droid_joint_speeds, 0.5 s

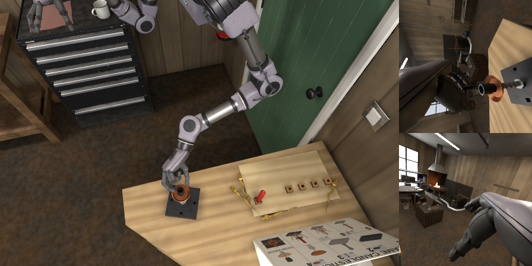R joints 17 5 135 38 -90 12, 503 -147 538, 22 52 -83, 88 26 40, 96, tips 15 -12 123, 26 105 124, 5 106 125, -16 106 122, -40 102 103. L joints -32 13 104 -51 -43 25, 299 449 212, 3 73 -68, -100 1 -3, 40, tips 15 -19 125, 23 -74 125, 5 -74 125, -11 -40 66, -27 -38 59. Torso joints 754. Base. Camera 354 775 1100, -21 -48 -85, -91 42 -1

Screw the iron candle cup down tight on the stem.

[0.00, 0.00, 0.00, 0.00, 0.00, 0.00, 0.00, 0.000, 0.000, 0.000, 0.000, 0.000, 0.000, 0.000, 0.000, 0.000, 0.000, 0.000, 0.000, 0.000, 0.000, 0.000, -0.08, 0.30, 0.24, 0.70, -0.16, 0.55, 0.58, 0.000, 0.000, 0.000, 0.000, 0.000, 0.000, 0.000, 0.000, 0.000, 0.000, 0.000, 0.000, 0.000, 0.000, 0.000, 0.000, 0.000, 0.000, 0.000]
